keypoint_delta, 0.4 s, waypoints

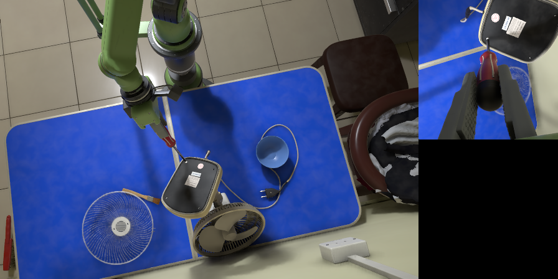R -112 806 174, 27 88 -39, 19 -45 -87, 24. Camera 1193, 0 98 19, 100 0 0

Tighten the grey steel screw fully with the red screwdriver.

R500500500500490477500510523
